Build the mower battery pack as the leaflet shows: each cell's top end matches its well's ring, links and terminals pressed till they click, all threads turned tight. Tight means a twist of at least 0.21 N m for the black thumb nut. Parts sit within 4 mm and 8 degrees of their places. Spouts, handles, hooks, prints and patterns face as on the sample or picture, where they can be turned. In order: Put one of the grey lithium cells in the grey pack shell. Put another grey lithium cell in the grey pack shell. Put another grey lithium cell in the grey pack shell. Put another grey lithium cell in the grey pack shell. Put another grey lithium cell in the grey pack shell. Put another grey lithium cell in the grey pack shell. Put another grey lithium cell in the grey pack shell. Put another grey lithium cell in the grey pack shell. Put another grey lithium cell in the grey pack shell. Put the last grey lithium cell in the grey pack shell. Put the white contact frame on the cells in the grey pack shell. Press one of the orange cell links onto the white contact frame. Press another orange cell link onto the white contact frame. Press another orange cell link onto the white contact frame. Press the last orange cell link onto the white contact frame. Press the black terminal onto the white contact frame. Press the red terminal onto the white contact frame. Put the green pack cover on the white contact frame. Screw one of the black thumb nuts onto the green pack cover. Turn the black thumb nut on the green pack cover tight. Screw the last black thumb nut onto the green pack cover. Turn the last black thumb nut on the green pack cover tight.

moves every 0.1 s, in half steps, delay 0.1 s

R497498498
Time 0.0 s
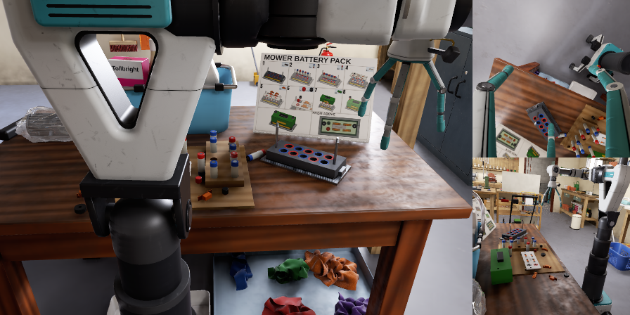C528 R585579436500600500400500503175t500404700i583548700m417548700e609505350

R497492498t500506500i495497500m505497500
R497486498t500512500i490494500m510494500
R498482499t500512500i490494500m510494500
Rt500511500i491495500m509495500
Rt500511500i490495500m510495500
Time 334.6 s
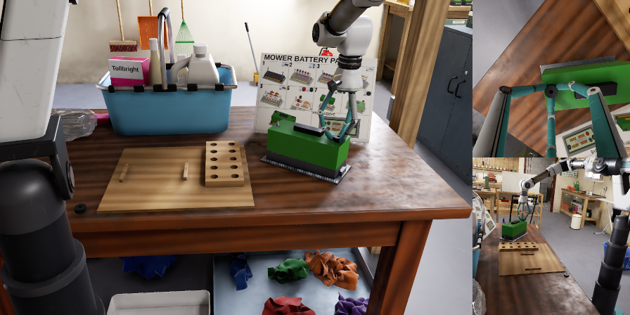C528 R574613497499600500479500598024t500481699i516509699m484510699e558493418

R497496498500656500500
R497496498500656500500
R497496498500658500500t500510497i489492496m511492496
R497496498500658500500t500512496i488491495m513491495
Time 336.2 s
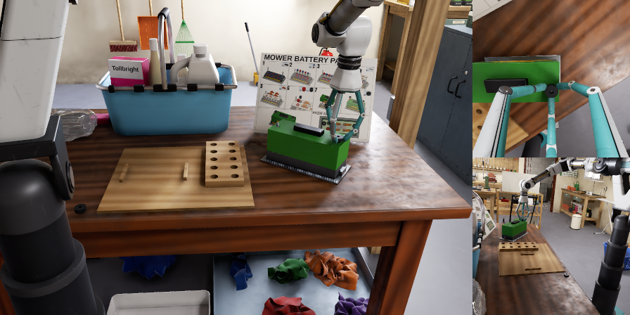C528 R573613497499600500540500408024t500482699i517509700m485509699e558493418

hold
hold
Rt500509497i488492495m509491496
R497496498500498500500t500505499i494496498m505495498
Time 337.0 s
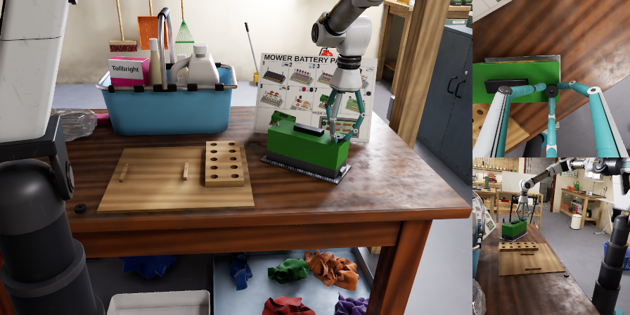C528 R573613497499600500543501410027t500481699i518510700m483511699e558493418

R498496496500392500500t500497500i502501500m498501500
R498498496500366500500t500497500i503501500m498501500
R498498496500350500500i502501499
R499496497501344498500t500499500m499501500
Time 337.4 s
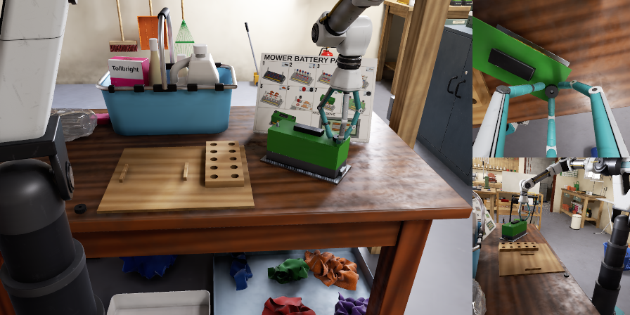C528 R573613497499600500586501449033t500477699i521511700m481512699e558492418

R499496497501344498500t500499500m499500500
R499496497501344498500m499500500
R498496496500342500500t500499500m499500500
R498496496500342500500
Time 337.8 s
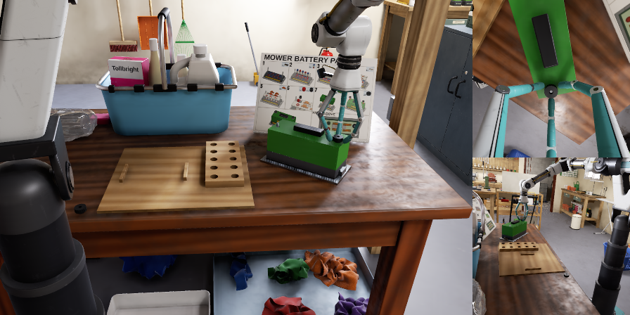C528 R573613497500600500595500532035t500476699i521512699m480512700e558492418

R498496496502342501500
R498496496502342501500
R498496496503342499500
R499496497501342498500
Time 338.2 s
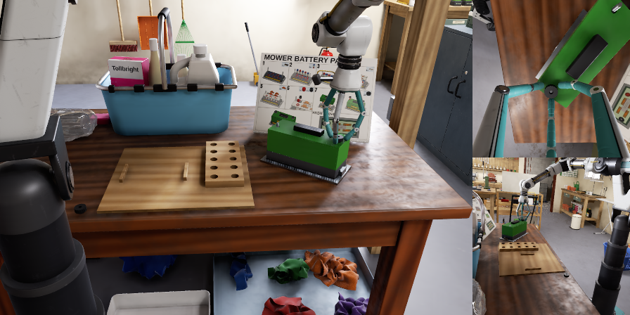C528 R573613497499600500536500593035t500476699i521512699m479512700e558492418

R499496497501342498500
R499498497501342498500
R498498496500344500500
R498496496500344500500
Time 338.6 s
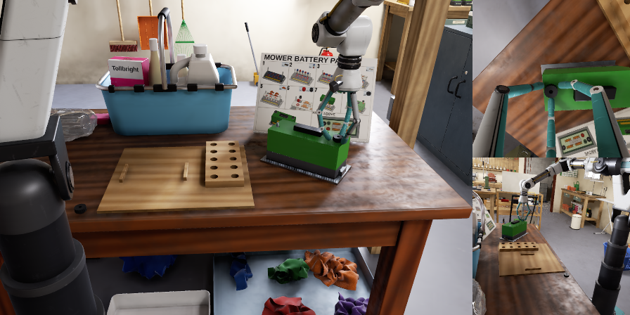C528 R573613497500600501452499587035t500476699i521512699m479512700e558492418

R497496498501342498500
R498496499503342499500
R499496497503342499500
R498496496501342498500
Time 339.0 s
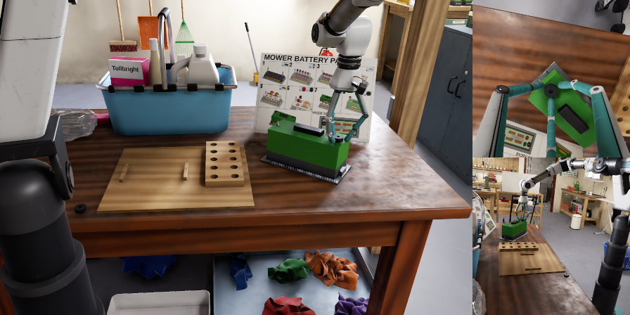C528 R573613497499600501402499519035t500476699i521512699m479512700e558492418

R498496496501342498500
R498496496501360498500
R498496496500394500500
R499496497500426500500
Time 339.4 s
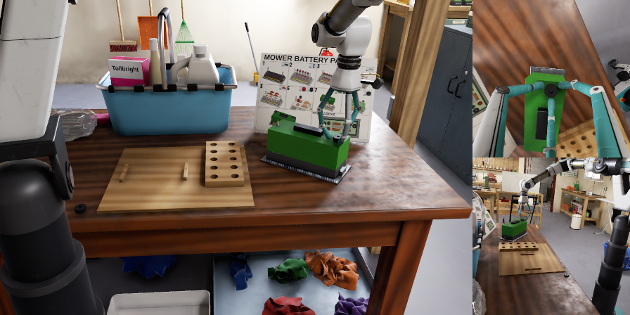C528 R573613497500600500420500441035t500476699i521512699m479512700e558492418

R499496497500446500500
R498498499500462500500
hold
hold
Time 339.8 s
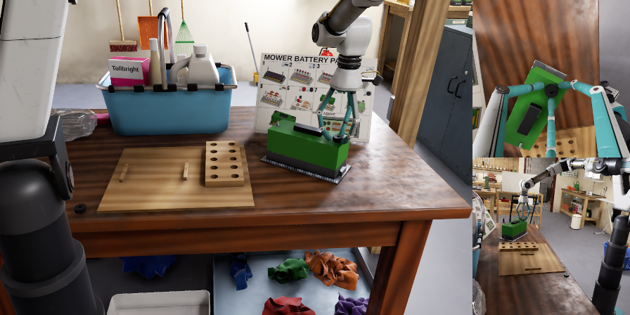C528 R573613497499600500441500419035t500476699i521512699m479512700e558493418

R498496496
hold
hold
hold
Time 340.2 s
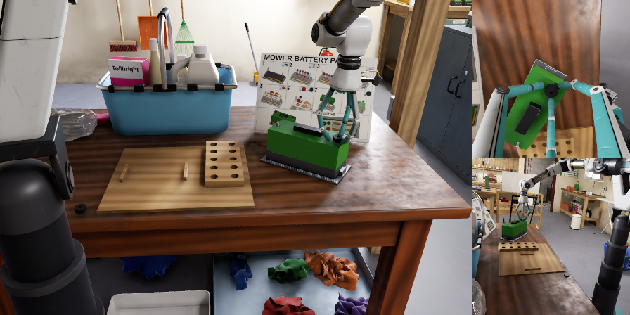C528 R573613497499600500443500418035t500476699i521512699m479512700e558493418

hold
R499496497500504500500t500505500i496498500m504497500
R499496497500510500500
R499496497500530500500t500505500i496498500m504497500
R497496498500556500500t500500501i496498500m505498500
R498496496500592500500t500499500i499500500m501500500
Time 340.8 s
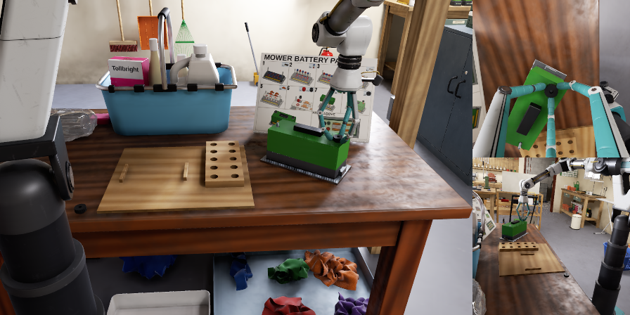C528 R573613497499600500439499421027t500480700i518510699m483510700e558493418

R498496496500622500500t500506498i493497498m506496498
R499498497500644500500t500512496i487494495m511491495
R498498499500654500500t500516495i482491493m516487493
R499496497500656500500
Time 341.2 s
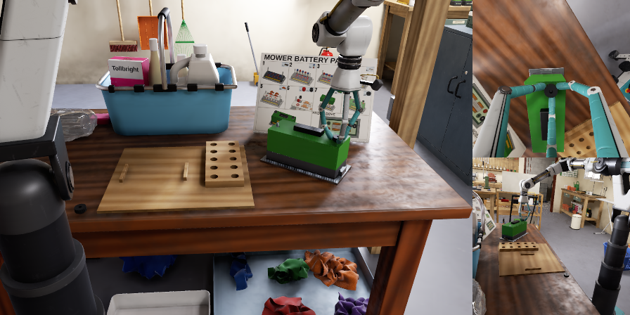C528 R573613497499600500405499468025t500480699i517509699m485511700e558492418

R498496496498656499500m515487493
R498496496498658499500
R498496496498658499500m515486493
R498496496500658500500
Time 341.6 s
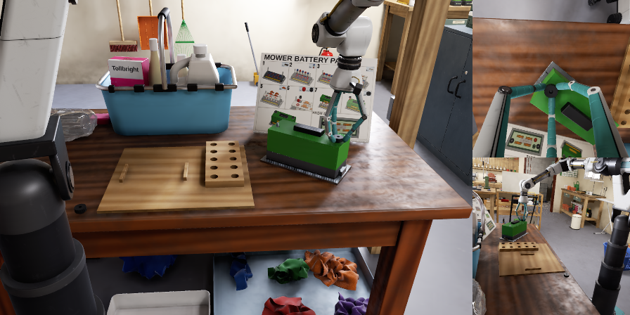C528 R573613497500600500414499552024t500481699i516509699m485510699e558493418

R498496496500654500500
R498496496500632500500
R498496496500608500500
R498496496500588500500m514486494
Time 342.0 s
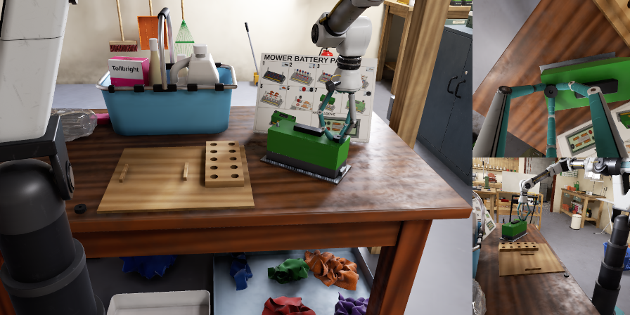C528 R573613497500600500482500598024t500481699i516509699m485510699e558492418

R498496496500580500500
R498496496500576500500
R498496496500576500500
R498496496500576500500
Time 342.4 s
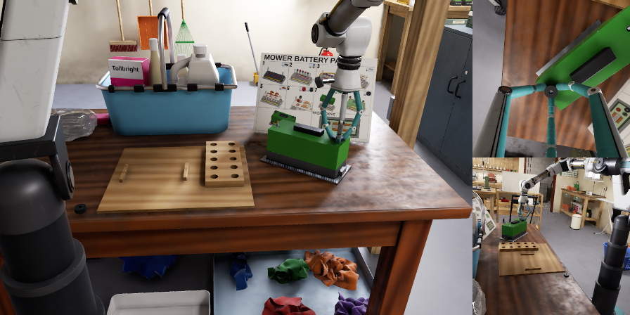C528 R574614497500600500529500596024t500481699i516509699m484509699e558493418

R498496496502576501500
R498496496502576501500
R496496495500576500500i485491494m514485493
R495496497500574500500
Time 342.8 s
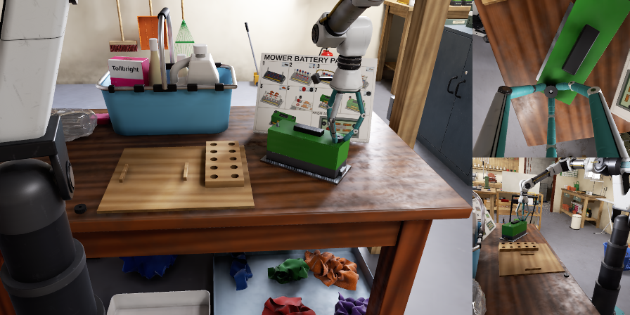C528 R574614497500600501566500576024t500481699i516509699m485510699e558492418

R497496498500572500500
R497496498500560500500
R497496498500546500500
R495496497500534500500
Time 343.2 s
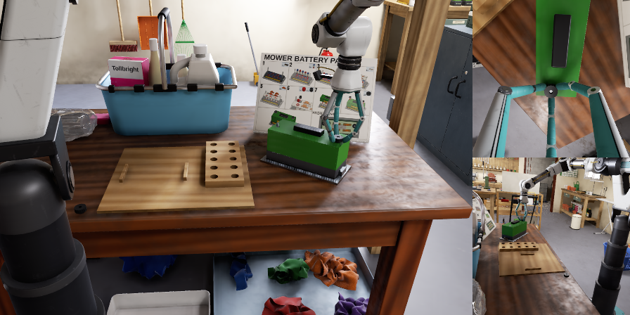C528 R574614497500600500590500544024t500481699i516508699m484509699e558492418

R495496497500528500500
R495496497502524501500i484493495m513484494
R497496498502524501500
R497496498502524501500
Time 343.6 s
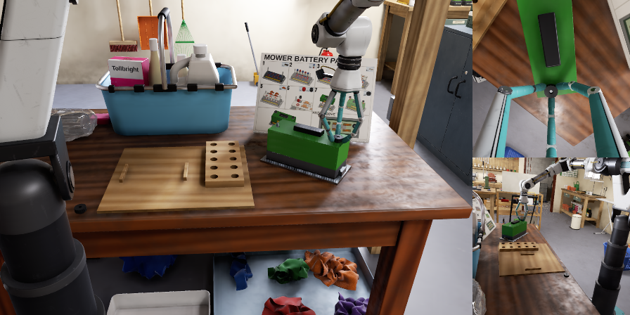C528 R574614497500600500596500528024t500481699i516508699m485509699e558492418

R497496498500524500500
R497496498500524500500
R497496498500526500500
R497496498500526500500
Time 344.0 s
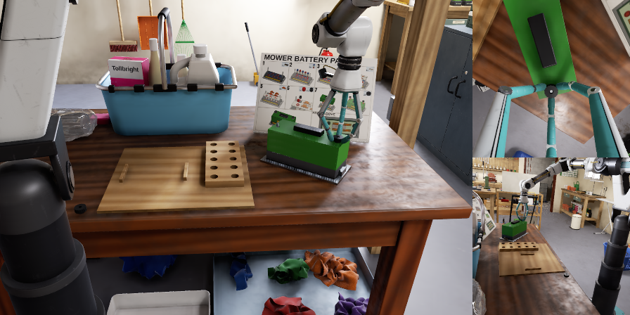C528 R574614497500600500599500515024t500482699i517508699m484509699e558492418

R498496496500494500500
Rt500513496i482494494m513483493
hold
hold
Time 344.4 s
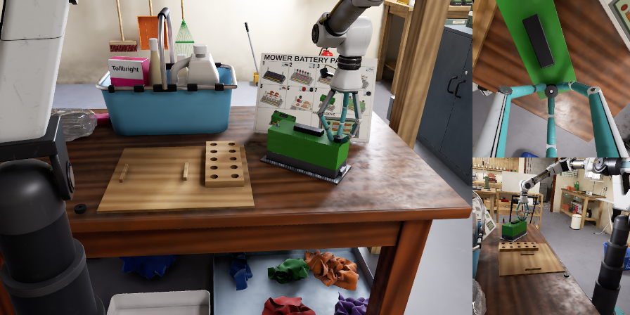C528 R574614497500600500599500512024t500482699i517509699m484508699e558492418

hold
R498496496500512500500
R498496496500524500500i483492494m514486493
R498496496500542500500
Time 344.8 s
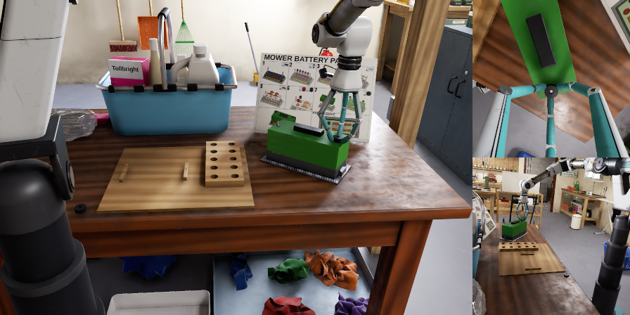C528 R574614497500600500599500513024t500482699i516509699m484508699e558492418

R498496496500554500500
R497496498500564500500
R497496498500566500500
R497496498500556500500i480496494m512484494
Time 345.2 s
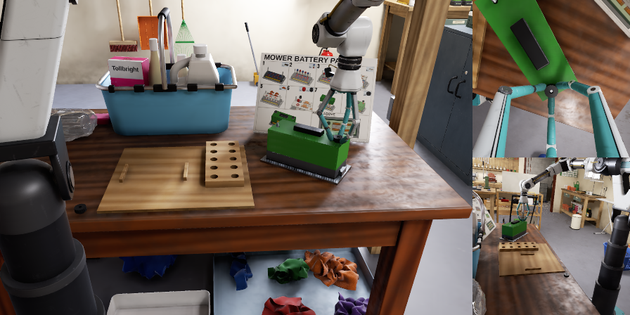C528 R574614497499600500599501487024t500482699i518507699m485509699e558492418

R497496498500544500500
Ri479498494m511481494
R499496497501514498500
Ri479499494m511480493
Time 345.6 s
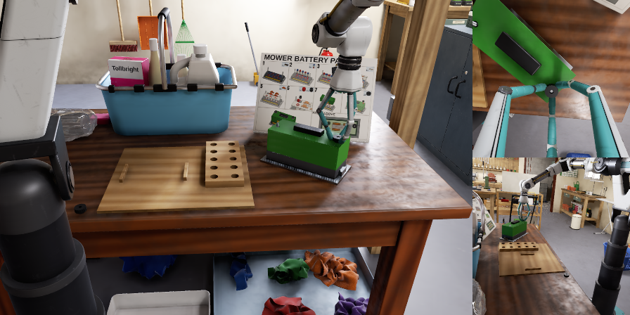C528 R573614497499600500592501462024t500482699i518506699m486511699e558492418

hold
R499496497500502500500i478501494m511480493
hold
hold
